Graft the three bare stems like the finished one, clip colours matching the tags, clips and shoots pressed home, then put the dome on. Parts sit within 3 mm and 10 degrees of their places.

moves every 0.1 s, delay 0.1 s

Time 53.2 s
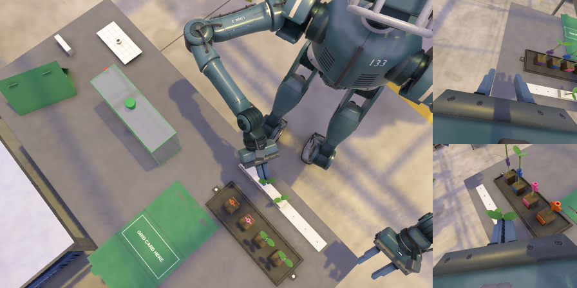C573 R537754298524564427405499468003e485712402 L602746237447571454434500575042e693729300

R494495490499519500500
R493496489499519500500
R493497489499519500500
R493498488499519500500
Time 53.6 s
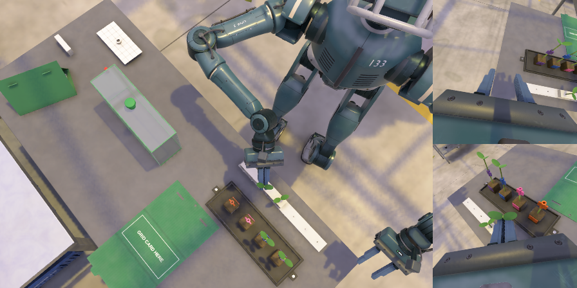C573 R535751294502563422400499496003e488713396 L602745237447571454434500575042e693729300

R493497488499518500500
R494497489499518500500
R494497489499519500500e515498476
R494497489499518500500e516496476
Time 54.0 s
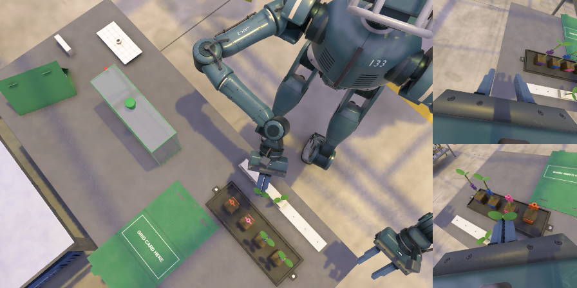C573 R532750289480562424403499525003e492715386 L602745237447571453434500575042e693729300

R494497489499517500500 Le500499500
R494498491500515500500
R496498494500512501500
R497500497500508501500
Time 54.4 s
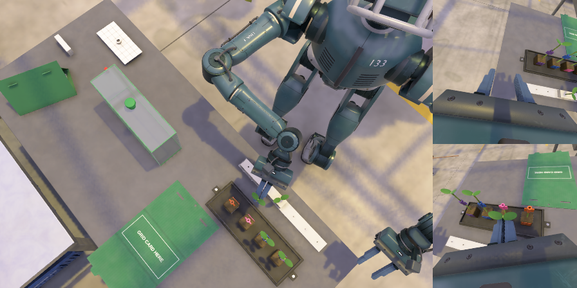C573 R529749284462562431413500549003e499713377 L602745237447571453434500575042e693729300

R498499498
R499499499499501500500
hold
hold
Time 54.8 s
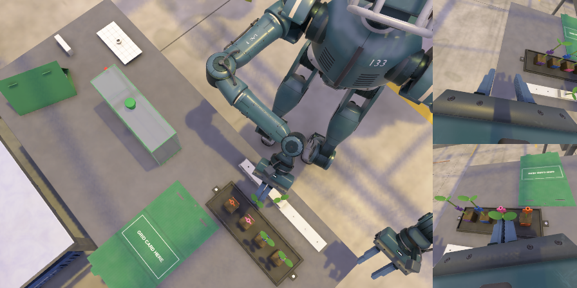C573 R528749283456561434417500555003e502713374 L602746237447571454434500575042e693729300

hold
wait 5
R495499487
R490498475
R489499473
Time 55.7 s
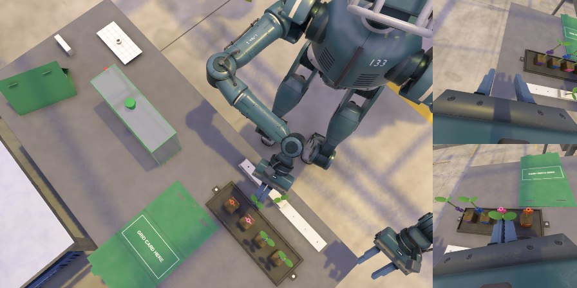C573 R527749281456561434417500555003e502713374 L602745237447571453434500575042e693729300

R491500477
R494500484
R497501491
R499501496
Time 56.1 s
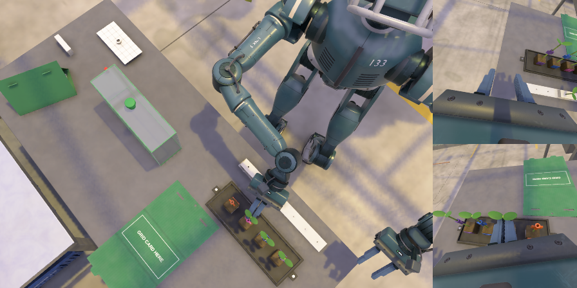C573 R524749271456561434417500555003e506713370 L602746237447571454434500575042e693729300

hold
hold
hold
R499502500
R499503500
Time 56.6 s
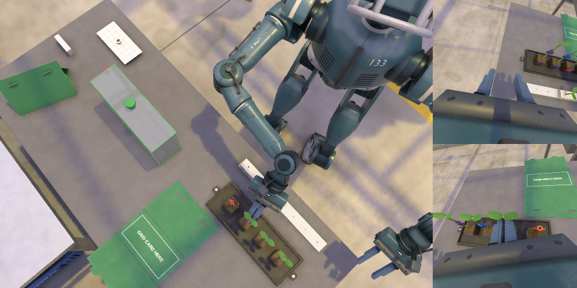C573 R523749270456561434417500555003e507714369 L602746237447571454434500575042e693729300

R499504500
R500505501
hold
R500501500
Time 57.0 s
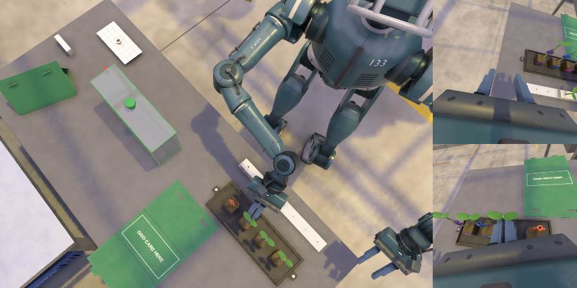C573 R523751270456561434417500555003e507715369 L602746237447571454434500575042e693729300

hold
hold
R500503500
R500506500
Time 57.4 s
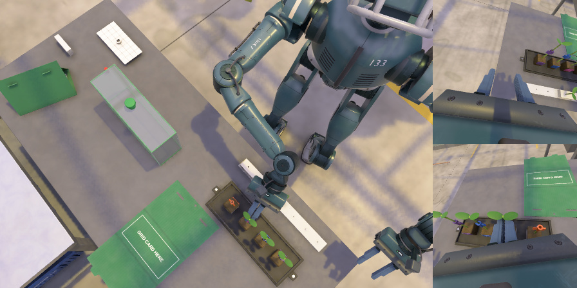C573 R523751270456561434417500555003e507715369 L602746237447571454434500575042e693729300

R500506500
R500504500
R500503500
hold
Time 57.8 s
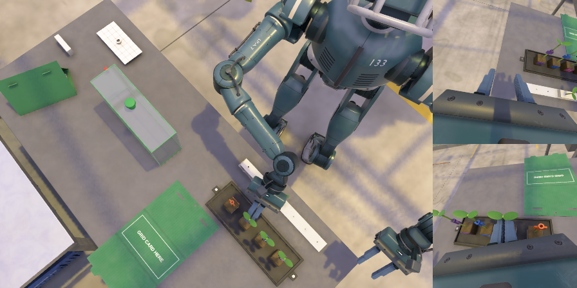C573 R523753270456561434417500555003e507716369 L602745237447571454434500575042e693729300

hold
R500503500501501500506
hold
R500502499500500500500
hold
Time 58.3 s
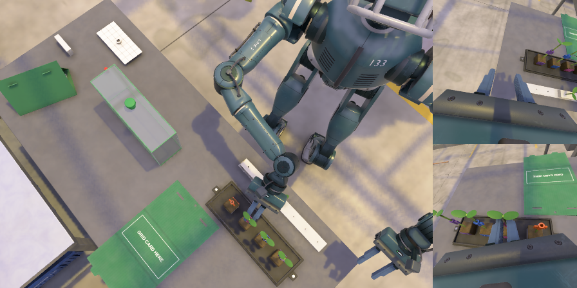C573 R523754270456561435417500556009e507716369 L602746237447571454434500575042e693729300

R504499506
R511498517
R514498521500497500511
R514500518501491500500
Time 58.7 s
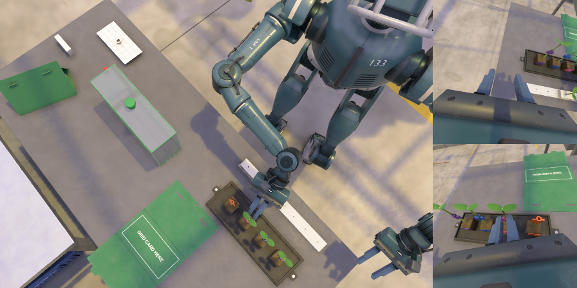C573 R526753274456561434417500555010e506716370 L602746237447571454434500575042e693729300

R512503513501487500500
R511504510501484500500
R511504509501482499500
R511503509501482499500
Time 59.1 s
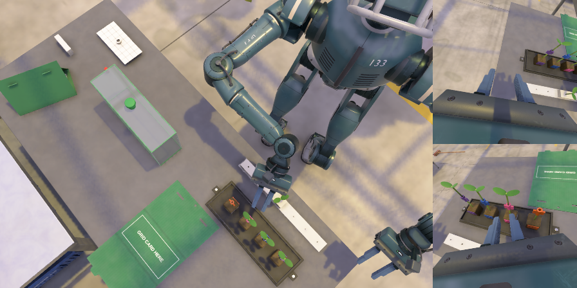C573 R532754280471562427407499536020e500716377 L602746237447571454434500575042e693729300

R511503509501483500500
R511504509501483500500e489495515
R510504509501482500500e490495515
R510503509501482500500
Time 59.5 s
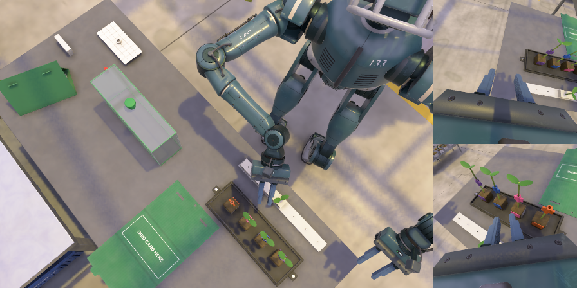C573 R536755284492563422401499510020e494716384 L602746237447571454434500575042e693729300

R510504510501482499500
R510505509501482499500
R509504508501482500500
R508504508501482500500
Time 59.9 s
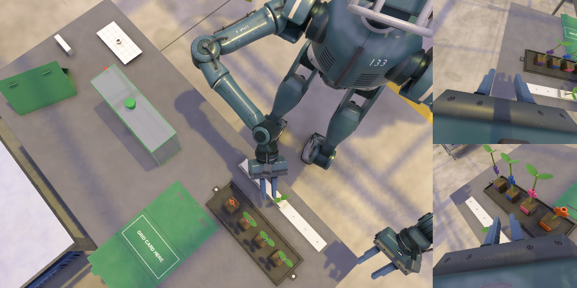C573 R541757288514563424402500482020e490715390 L602746237447571454434500575042e693729300

R508505508501482500500
R507507508501482500500
R507515509500483500500
R508528509500484500500e500511501
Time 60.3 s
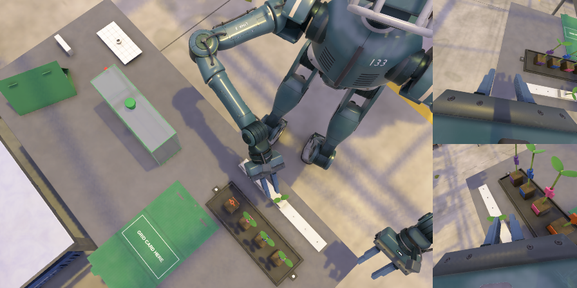C573 R544760292533564431410500456020e488712394 L602746237447571454434500575042e693729300

R507532507500487500500e501514499
R504523504500492500500
R502513502501495501500
R501507501
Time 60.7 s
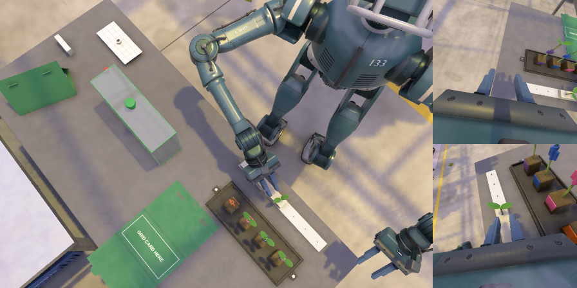C573 R547771294544564437418500442020e489717394 L602746237447571454434500575042e693729300

R500504500500498500500
hold
hold
R500500500
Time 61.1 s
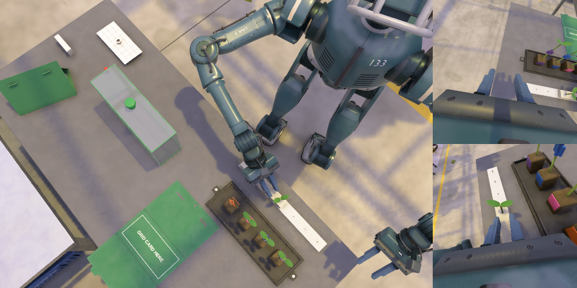C573 R547772294546564439420500440020e489719393 L602746237447571454434500575042e693729300

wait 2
R505502496
R510503493500501500500
R511504491
R509503491
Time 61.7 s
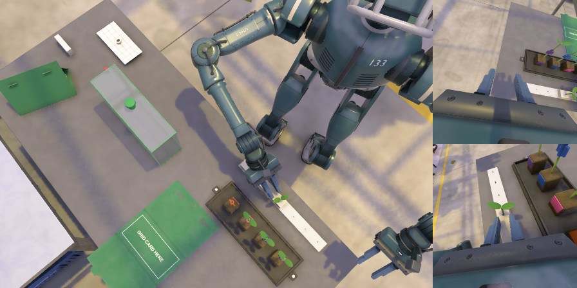C573 R549773293545564438420500441020e490719391 L602746237447571454434500575042e693729300

R507503492
R506501493
R503500495
hold
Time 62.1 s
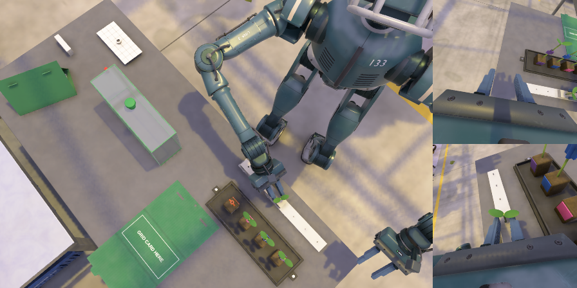C573 R552774289545564438419500441020e493720387 L602746237447571454434500575042e693729300

hold
R500500500500500500486
hold
hold
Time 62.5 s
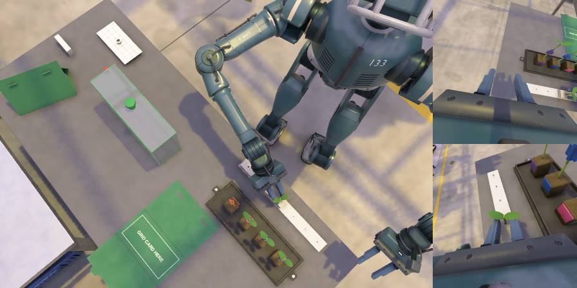C573 R552774289545564438419500441015e493720387 L602746237447571454434500575042e693729300

hold
hold
hold
R500489500
R499477500500502500500
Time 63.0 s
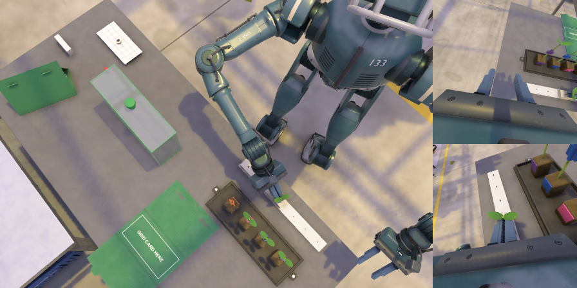C573 R553774289545564438419500441003e493720387 L602746237447571454434500575042e693729300

R498466499500508500500
R496461499499513500500
R491465500499516500500
R485474502500518500500
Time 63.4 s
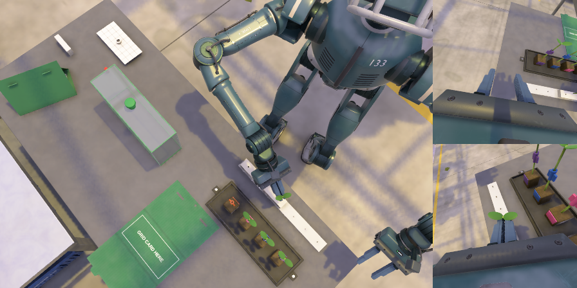C573 R551761288538564433413500450003e492711388 L602746237447571454434500575042e693729300

R483483503500519500500e497491506
R483491502499519500500e498496504
R482495502499518499500e499502502
R481496503499518499500
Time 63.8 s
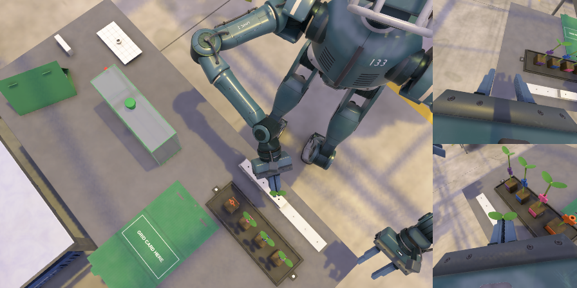C573 R544753289518564425403499476003e490707390 L602745237447571454434500575042e693729300

R480496505499519500500
R479497505500519500500
R478497505500518500500
R479498505500518500500
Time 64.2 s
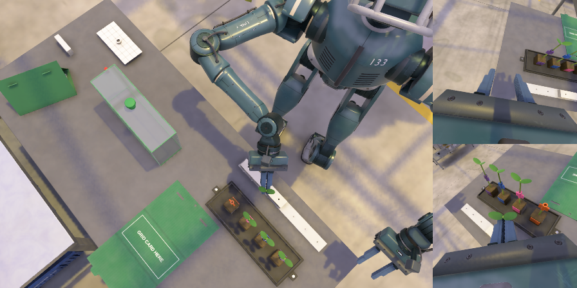C573 R535751291496563422400500504003e490709392 L602746237447571454434500575042e693728300

R479497506499518500500e502498497
R479497506499518501500e503496495
R478497506500518501500
R479497506499518500500
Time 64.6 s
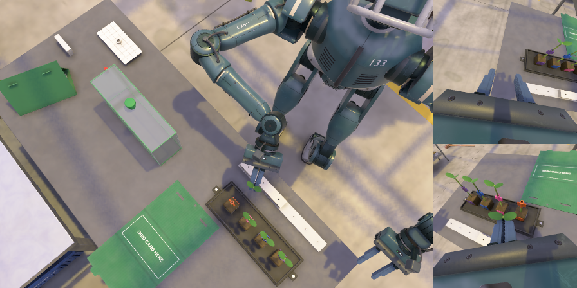C573 R526750294475562426405500532003e490709391 L602746237447571454434500575042e693729300

R482498505499515500500
R486498504500512500500
R492499503500507500500
R497500501500503500500
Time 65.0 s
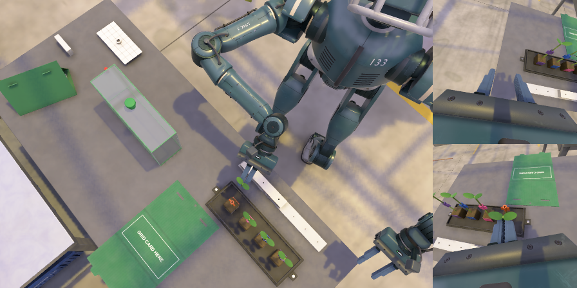C573 R518749296458562433415500553003e491709389 L602746237447571454434500575042e693728300

hold
R499500500500501500500
hold
hold
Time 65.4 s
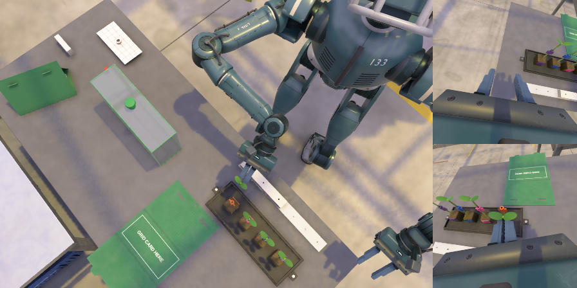C573 R517748296456562435417500556003e491709389 L602746237447571454434500575042e693728300

hold
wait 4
R494499488
R489499476
R488499473
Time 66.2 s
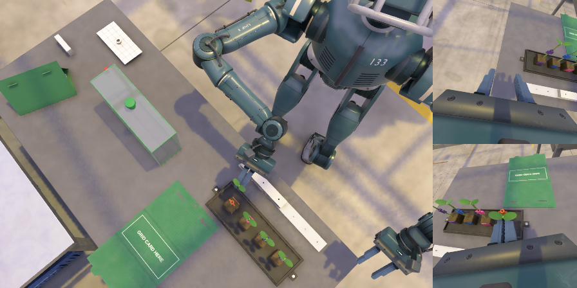C573 R515748293456562435417500556003e492709388 L602745237447571454434500575042e693728300

R490499477e508497488
R493500485
R496502491
R498502496
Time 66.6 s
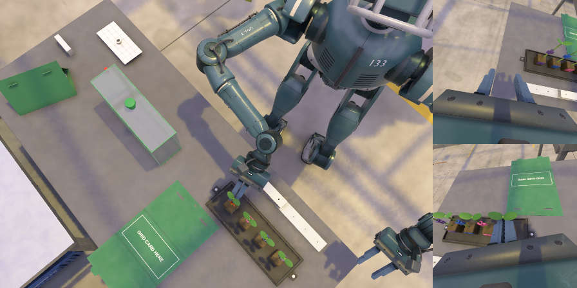C573 R511749284456562435417500556003e495709383 L602746237447571454434500575042e693729300

R500503499
R500504500
R500505500
hold
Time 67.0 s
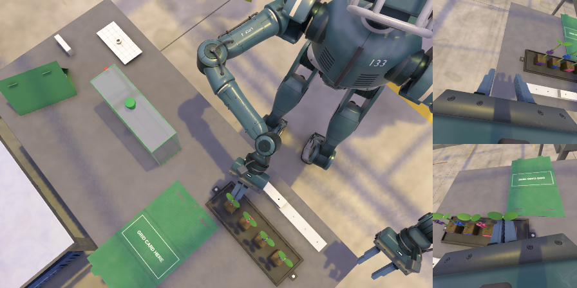C573 R511750283456562435417500556003e495709383 L602745237447571454434500575042e693729300

R500501500
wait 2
R500503500
R500506500
R500506500
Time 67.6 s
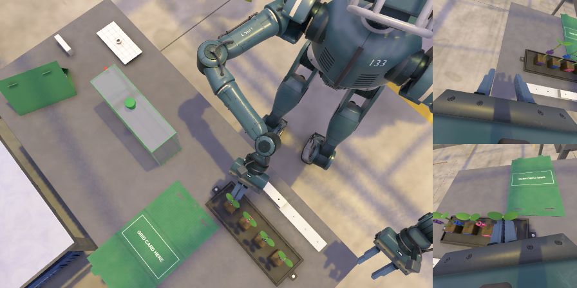C573 R511751283456562435417500556003e495710383 L602746237447571454434500575042e693729300

R500505500
hold
hold
R500500500500500500500
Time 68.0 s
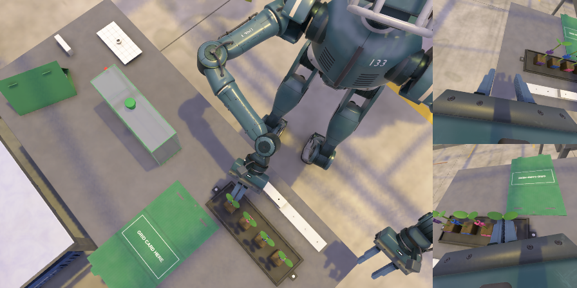C573 R511752283456561434417500556004e495711383 L602745237447571454434500575042e693729300

hold
hold
hold
R500500499500500500516
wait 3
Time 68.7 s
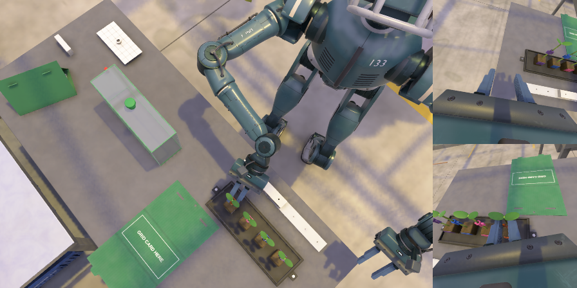C573 R511753283456561434417500556018e495711383 L602746237447571454434500575042e693729300

R500500501
R505500509501500500500
R512499520501500500536
R509488525501497499500
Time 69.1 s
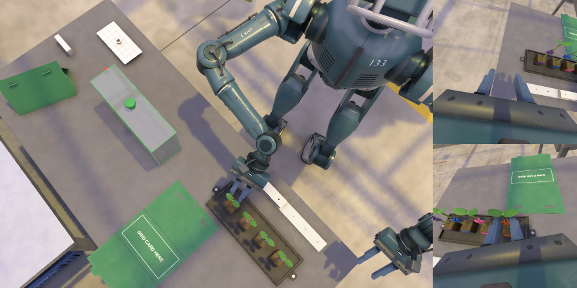C573 R512753286456562435417500556019e495711383 L602746237447571454434500575042e693729300

R501474527501493499500
R491467528502491499500
R483467529502491499500
R475472529502491499500e484485548
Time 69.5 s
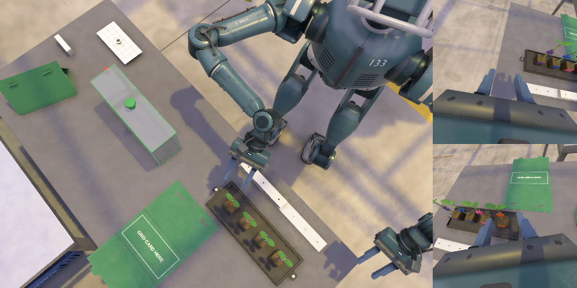C573 R511741298464563432412500547054e488707394 L602746237447571454434500575042e693729300

R468478530502491500500
R464484531502492500500
R463489531502493499500
R462491531502494499500
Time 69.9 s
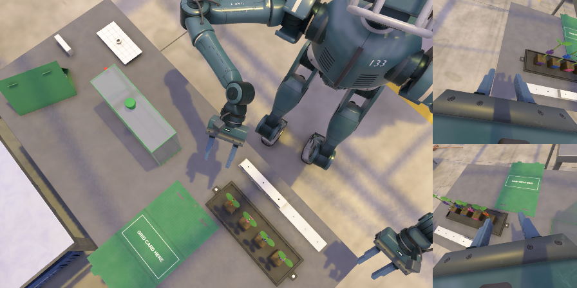C573 R497732312473565429406499535055e482703416 L602746237447571454434500575042e693729300

R461491531501494499500
R461491531501493500500
R462492531502493500500
R461492531502494500500
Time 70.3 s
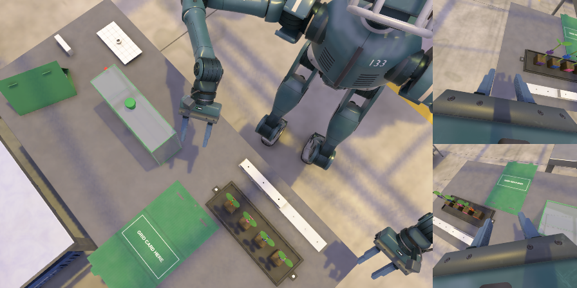C573 R480728326481567428403499525055e482705436 L602745237447571454434500575042e693729300

R461491531501494500500
R461492531501493500500
R462492531502493500500
R462494531502494500500
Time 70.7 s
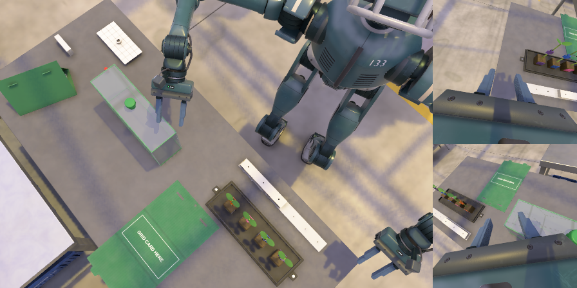C573 R463724339489568428401499515055e484708449 L602745237447571454434500575042e693729300

R461496532502493500500
R461500532502493500500e503498506
R461504531501494500500
R464507529501495500500
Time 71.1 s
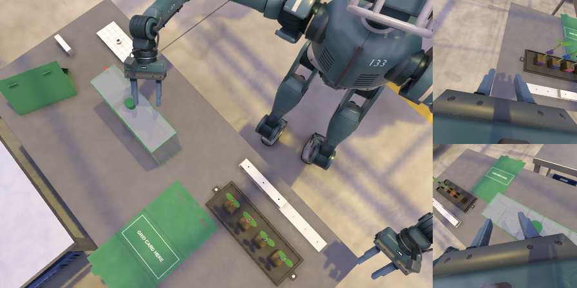C573 R446723353496570428400500505055e485708453 L602745237447571454434500575042e693729300

R467511527502495500500
R477509519
R487505511501498500500
R493502506
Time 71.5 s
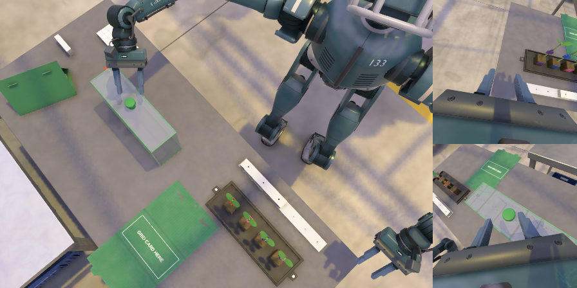C573 R433727363501571429400500499055e485708452 L602746237447571454434500575042e693729300

R495502503
R498501502
hold
R500500500
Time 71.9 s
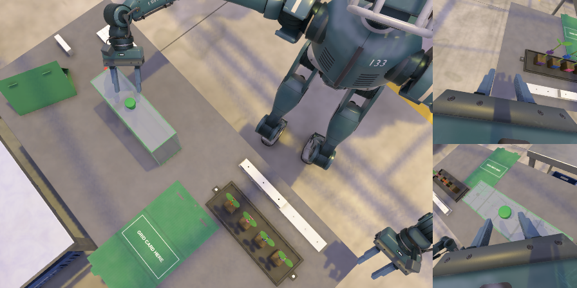C573 R432727365502571429400500498055e485708451 L602746237447571454434500575042e693729300

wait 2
R500506494
R500512487
R500515483
R500515483
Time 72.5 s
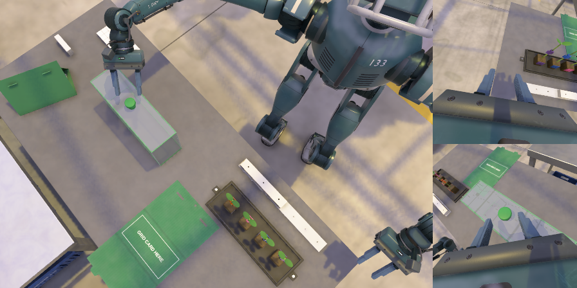C573 R432730362502571430400500498055e484708450 L602745237447571454434500575042e693729300

R500513486500500501500
R500509490
R500505495
hold
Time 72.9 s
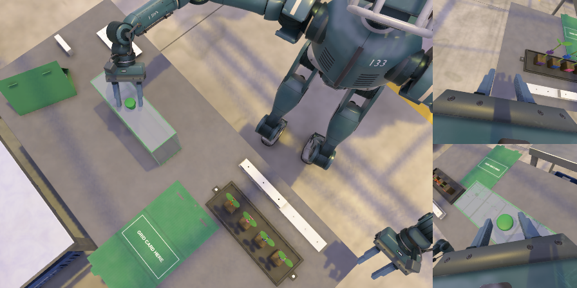C573 R432735356501571430400500498055e483709447 L602746237447571454434500575042e693729300

hold
R500500500500500500460
R500500500500500500460
R500500500500500500460
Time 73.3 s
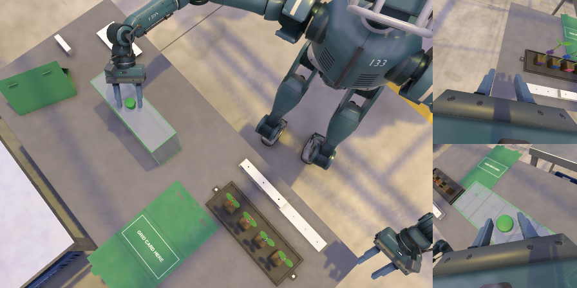C573 R432736355501571430400500498048e483709446 L602746237447571454434500575042e693729300

R500500500500500500460
R500500500500500500466
hold
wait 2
R500487500
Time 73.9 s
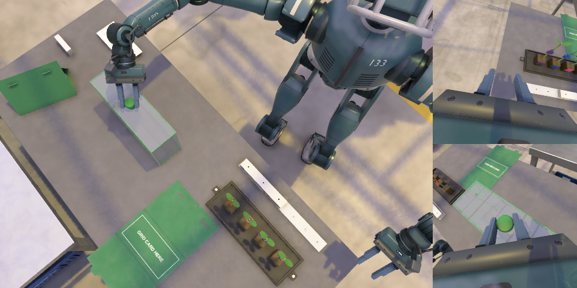C573 R432736355501571430400500498033e483709446 L602746237447571454434500575042e693729300

R500474500
R500460499
R500452500e498484488
R500448500e499480486
